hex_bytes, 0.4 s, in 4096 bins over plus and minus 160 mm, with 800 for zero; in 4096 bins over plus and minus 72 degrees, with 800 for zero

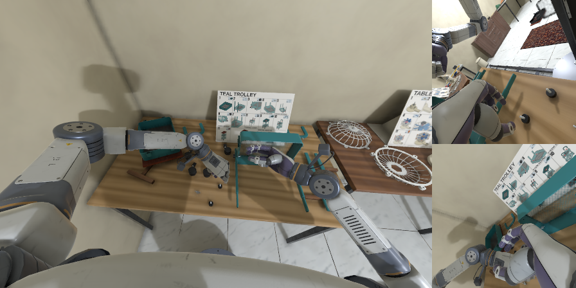R 123 408 303, -100 0 8, 8 35 94, 34, tips 15 22 124, 24 71 125, 6 71 125, -9 40 66, -22 39 60. L 20 596 307, 19 98 4, -79 13 59, 23, tips 15 -20 125, 15 -73 125, 6 -44 74, -10 -40 66, -22 -39 60. Base. Head 5 49. Camera 678, 0 76 65, 100 0 0

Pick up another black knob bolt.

800800800800800800A5280080080080080080080080080080080080080080080083B8268FF7988C37CDC38800800800800800800800800800800800800800800800800800800800800
